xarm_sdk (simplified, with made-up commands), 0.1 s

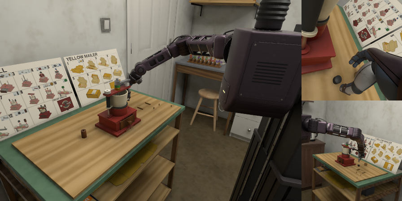R 576 -314 82, 0 1 -100, 95 32 0, 52, tips 12 7 104, 20 71 105, 5 71 105, -9 34 56, -18 33 50. Base. Camera 238 556 523, 18 -88 -43, -97 -22 5
arm.set_servo_cartesian([576.1, -314.3, 81.6, 179.7, -0.3, 108.8])
arm.set_gripper_position(543)
arm.move_thumb(12.2, 7.2, 104.2)
arm.move_index(20.2, 71.2, 105.0)
arm.move_middle(5.5, 71.5, 105.2)
arm.move_ring(-8.8, 33.9, 55.8)
arm.move_little(-18.1, 32.9, 49.7)
base.move(0.0, 0.0, 0.0)

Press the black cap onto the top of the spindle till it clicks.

arm.set_servo_cartesian([574.9, -315.0, 72.7, 179.7, -0.2, 108.8])
arm.set_gripper_position(460)
arm.move_thumb(12.2, 14.2, 104.2)
arm.move_index(20.3, 65.2, 105.0)
arm.move_middle(5.5, 66.5, 105.2)
arm.move_ring(-8.8, 34.0, 55.6)
arm.move_little(-18.2, 32.9, 49.6)
base.move(0.2, 0.0, 0.0)
